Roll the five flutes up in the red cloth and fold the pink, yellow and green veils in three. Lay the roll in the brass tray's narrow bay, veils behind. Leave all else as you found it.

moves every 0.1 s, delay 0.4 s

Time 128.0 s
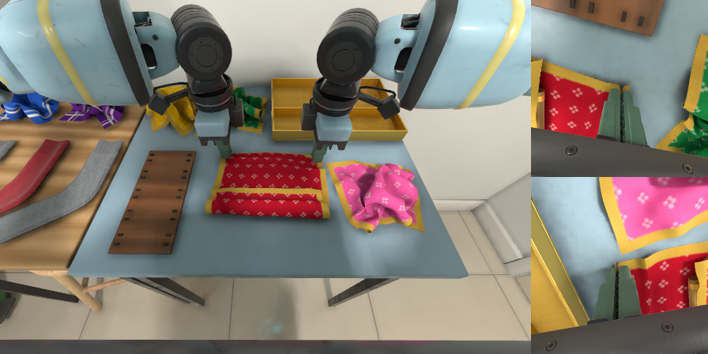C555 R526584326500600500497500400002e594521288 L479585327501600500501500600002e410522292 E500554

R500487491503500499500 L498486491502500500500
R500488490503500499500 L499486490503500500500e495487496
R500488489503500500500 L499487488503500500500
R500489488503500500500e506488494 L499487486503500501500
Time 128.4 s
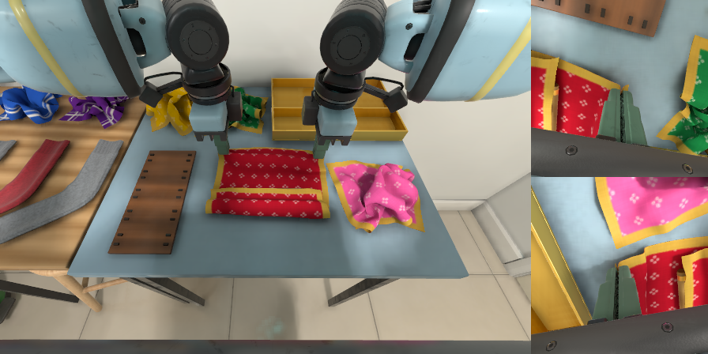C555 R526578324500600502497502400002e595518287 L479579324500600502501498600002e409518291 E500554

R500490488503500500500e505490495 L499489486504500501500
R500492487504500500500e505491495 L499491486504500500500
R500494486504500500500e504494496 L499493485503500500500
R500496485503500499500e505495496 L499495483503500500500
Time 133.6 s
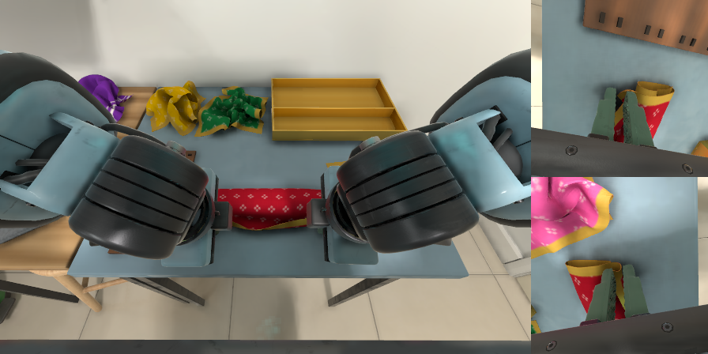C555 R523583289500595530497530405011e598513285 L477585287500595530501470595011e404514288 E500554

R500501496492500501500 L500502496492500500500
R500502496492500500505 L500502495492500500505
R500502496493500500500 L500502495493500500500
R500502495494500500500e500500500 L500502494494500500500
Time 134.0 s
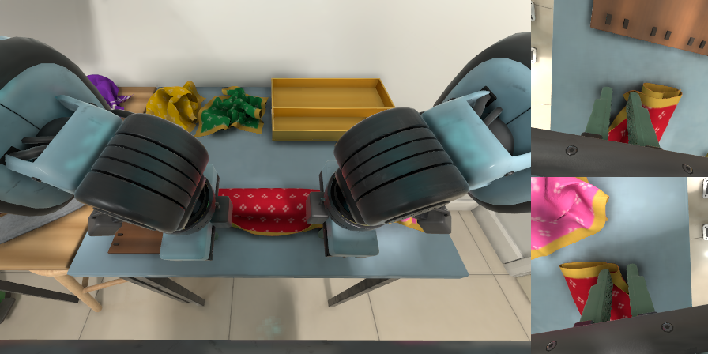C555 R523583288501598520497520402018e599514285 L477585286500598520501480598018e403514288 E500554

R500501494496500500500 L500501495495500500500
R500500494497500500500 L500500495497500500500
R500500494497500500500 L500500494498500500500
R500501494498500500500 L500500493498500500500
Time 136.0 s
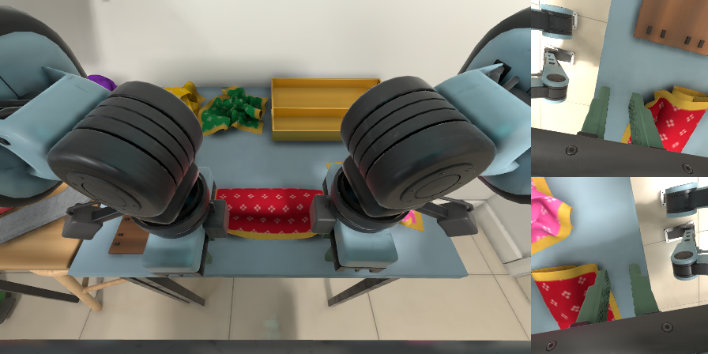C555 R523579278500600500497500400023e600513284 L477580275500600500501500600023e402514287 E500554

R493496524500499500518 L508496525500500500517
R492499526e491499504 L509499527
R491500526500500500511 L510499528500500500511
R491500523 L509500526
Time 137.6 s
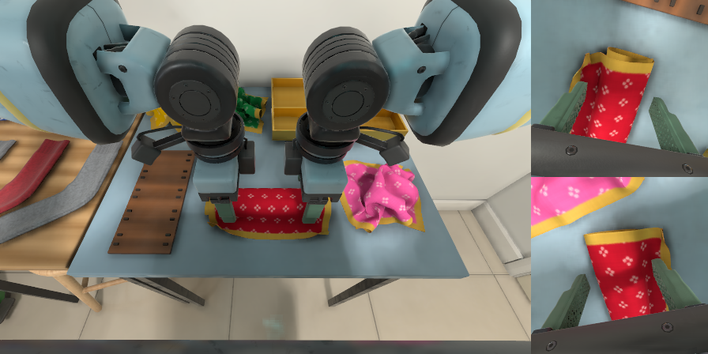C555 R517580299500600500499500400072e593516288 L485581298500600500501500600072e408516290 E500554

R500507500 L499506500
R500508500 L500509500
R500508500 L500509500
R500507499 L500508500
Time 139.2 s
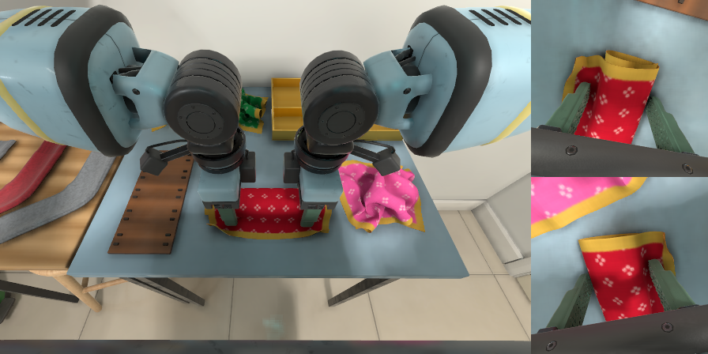C555 R517585299500600499499499400065e593518288 L485586298500600500501500600065e409519291 E500554

hold
hold
hold
hold
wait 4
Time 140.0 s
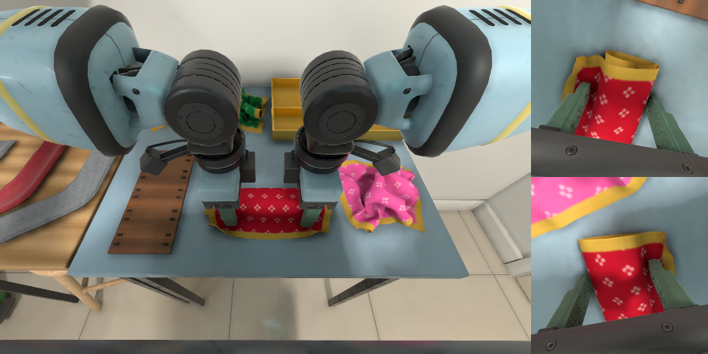C555 R517585299500600499499499400065e593518288 L485586298500600500501500600065e409519291 E500554

hold
hold
hold
hold
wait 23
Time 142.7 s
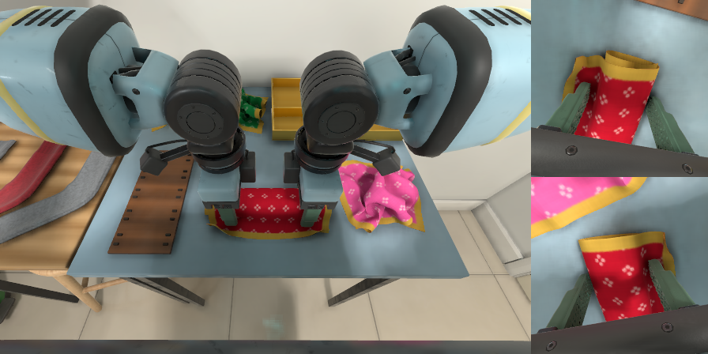C555 R517585299500600499499499400065e593518288 L485586298500600500501500600065e409519291 E500554

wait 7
R500500500500500500492 L500500500500500500493
hold
hold
hold
hold
hold
hold
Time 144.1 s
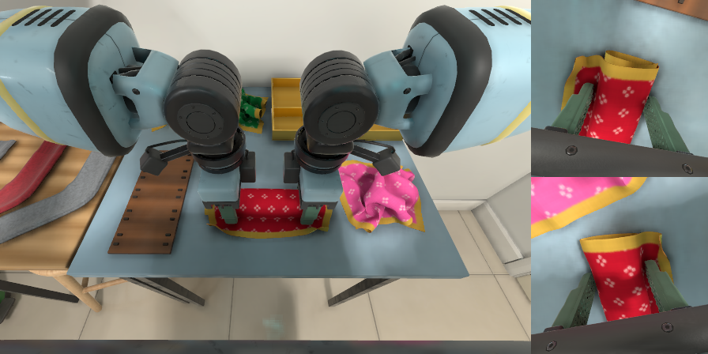C555 R517585299500600499499499400057e593518288 L485586298500600500501500600058e409519291 E500554

hold
hold
hold
hold
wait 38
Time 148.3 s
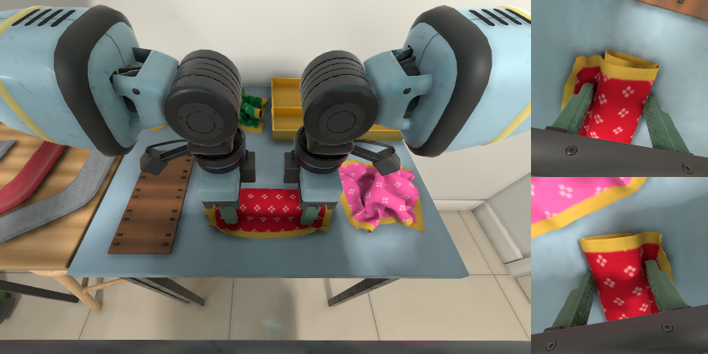C555 R517585299500600499499499400057e593518288 L485586298500600500501500600058e409519291 E500554

hold
R500500500500500500497 L500500500500500500496
hold
hold
hold
R500500500500500500497 L500500500500500500497
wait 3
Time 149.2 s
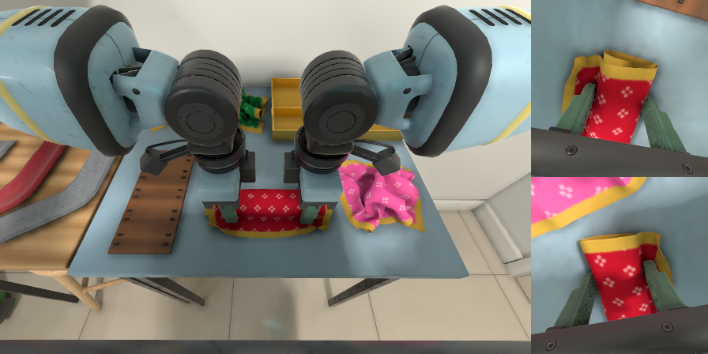C555 R517585299500600499499499400054e593518288 L485586298500600500501500600054e409519291 E500554

R500500500500500500497 L500500500500500500497
R500500500500500500497
R500500500501500500496 L500500501500500500497
hold
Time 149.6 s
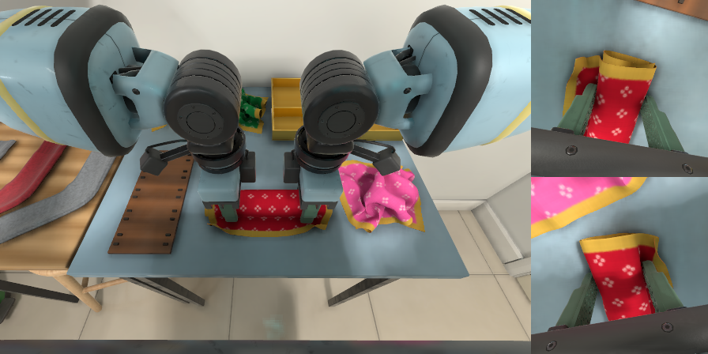C555 R517585299500600499499499400052e593518288 L485586298500600500501500600051e409519291 E500554

hold
hold
hold
hold
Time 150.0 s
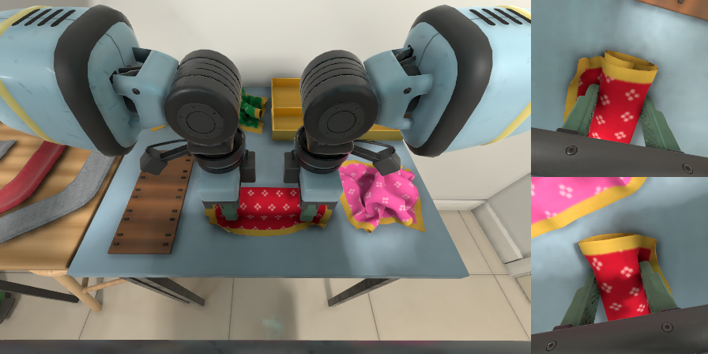C555 R517585299500600500499500400045e593518288 L485586298500600500501500600045e409519291 E500554

hold
hold
hold
hold
hold
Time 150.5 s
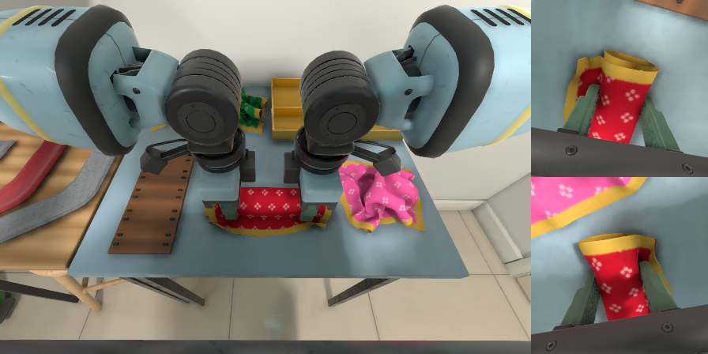C555 R517585299500600500499500400045e593518288 L485586298500600500501500600046e409519291 E500554

hold
hold
hold
hold
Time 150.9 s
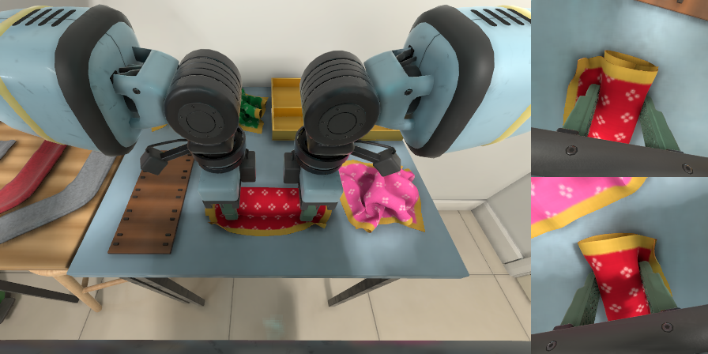C555 R517585299500600500499500400045e593518288 L485586298500600500501500600046e409519291 E500554

hold
hold
hold
hold
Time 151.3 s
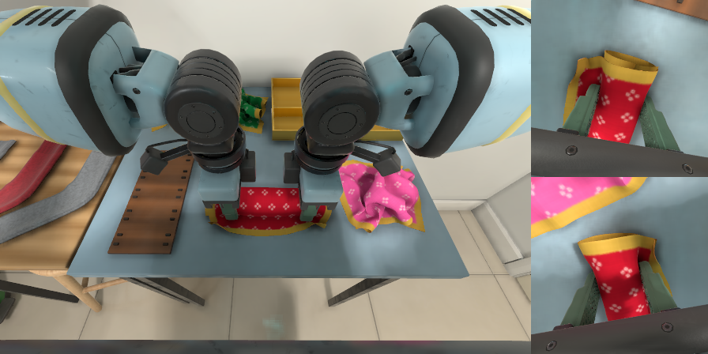C555 R517585299500600500499500400045e593518288 L485586298500600500501500600046e409519291 E500554

hold
hold
hold
hold
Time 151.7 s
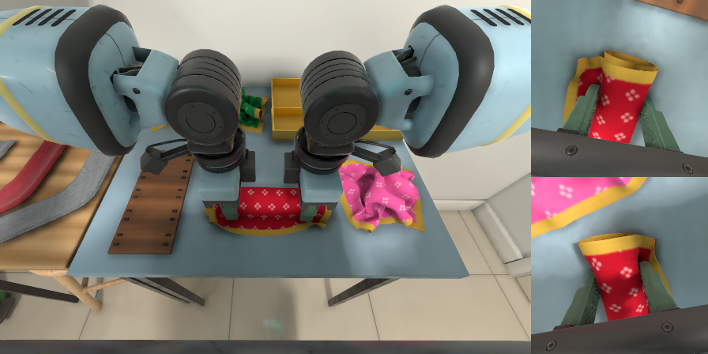C555 R517585299500600500499500400045e593518288 L485586298500600500501500600046e409519291 E500554

hold
hold
hold
hold
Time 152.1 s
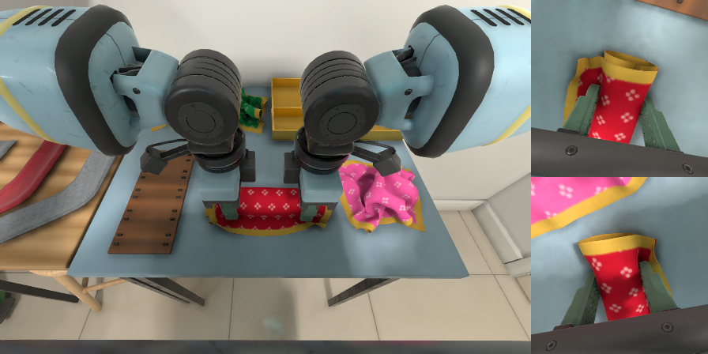C555 R517585299500600500499500400045e593518288 L485586298500600500501500600046e409519291 E500554

hold
hold
hold
hold
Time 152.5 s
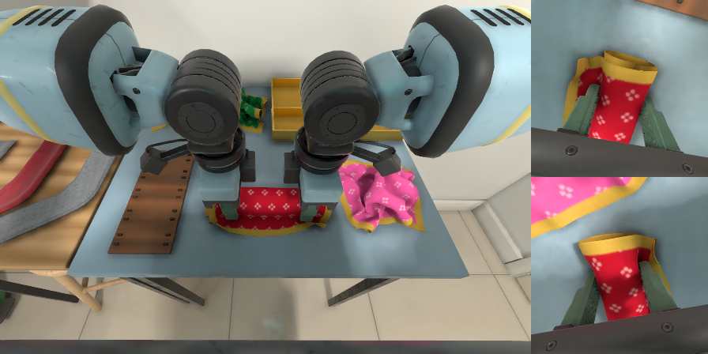C555 R517585299500600500499500400045e593518288 L485586298500600500501500600046e409519291 E500554

hold
hold
hold
hold
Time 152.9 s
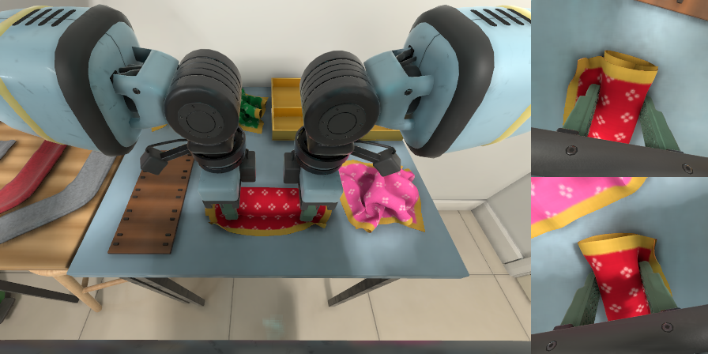C555 R517585299500600500499500400045e593518288 L485586298500600500501500600046e409519291 E500554

hold
hold
hold
hold
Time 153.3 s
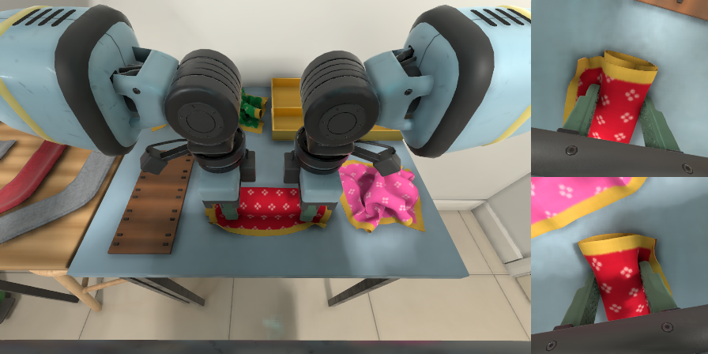C555 R517585299500600500499500400045e593518288 L485586298500600500501500600046e409519291 E500554

hold
hold
hold
hold
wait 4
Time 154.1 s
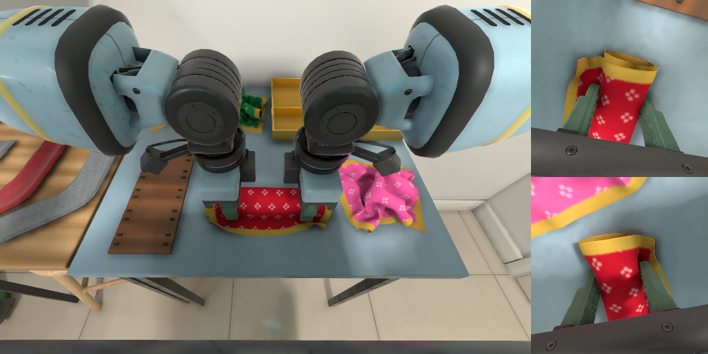C555 R517585299500600500499500400045e593518288 L485586298500600500501500600046e409519291 E500554

hold
hold
hold
R500500500500500500497 L500500500500500500497
L500500500500500500497
hold
L500500500500500500497
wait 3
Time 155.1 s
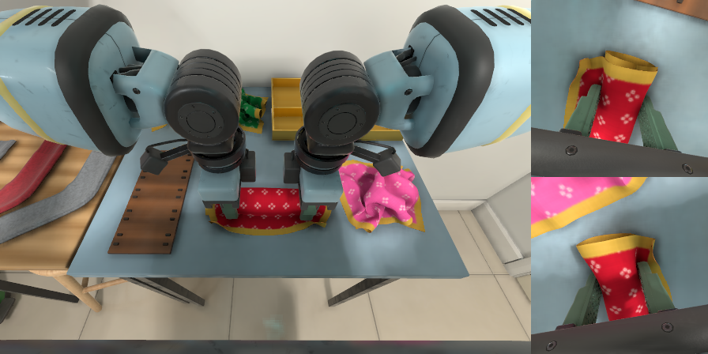C555 R517585299500600500499500400042e593518288 L485586298500600500501500600043e409519291 E500554

hold
hold
L500500500500500500503
hold
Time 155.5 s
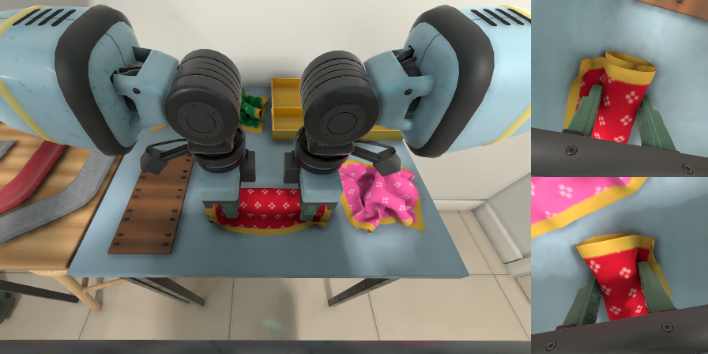C555 R517585299500600500499500400042e593518288 L485586298500600500501500600040e409519291 E500554

hold
L500500500500500500497
hold
L500500500500500500490
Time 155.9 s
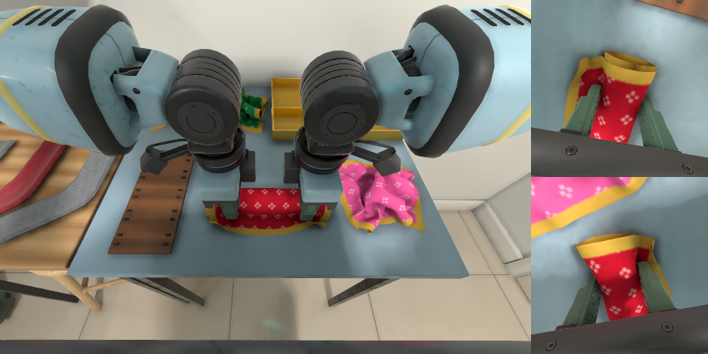C555 R517585299500600500499500400042e593518288 L485586298500600500501500600043e409519291 E500554

hold
L500500500500500500506
hold
hold
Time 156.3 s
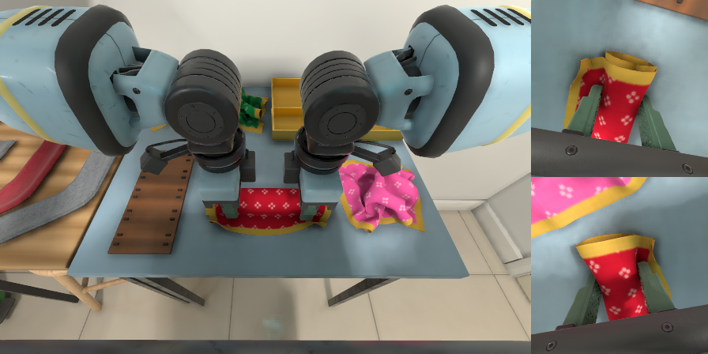C555 R517585299500600500499500400042e593518288 L485586298500600500501500600036e409519291 E500554

R500500500500500500491
hold
hold
hold
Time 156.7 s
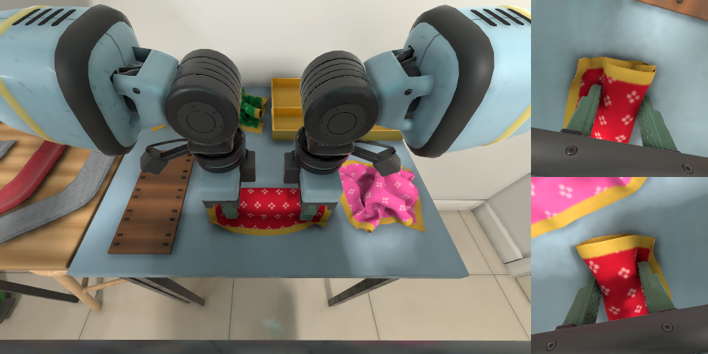C555 R517585299500600500499500400042e593518288 L485586298500600500501500600042e409519291 E500554

hold
hold
hold
hold
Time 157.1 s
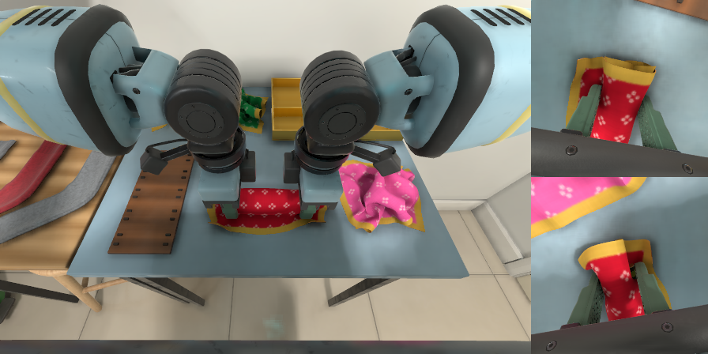C555 R517584299500600500499500400035e593518288 L485586298500600500501500600042e409519291 E500554

hold
hold
hold
hold
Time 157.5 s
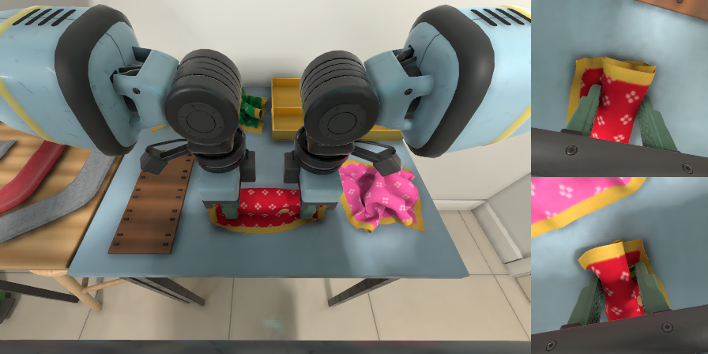C555 R517584299500600500499500400035e593518288 L485586298500600500501500600042e409519291 E500554

hold
hold
hold
hold
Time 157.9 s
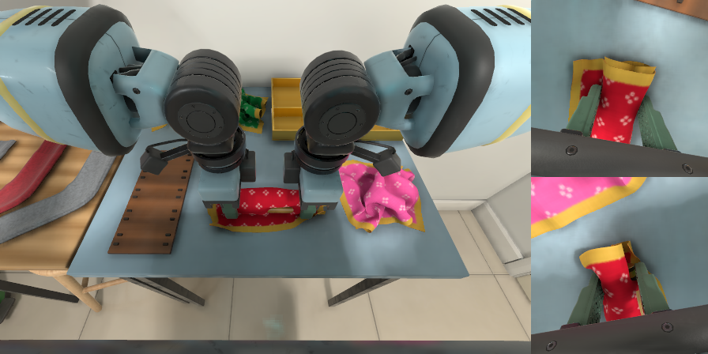C555 R517584299500600500499500400036e593518288 L485586298500600500501500600042e409519291 E500554

hold
hold
hold
hold
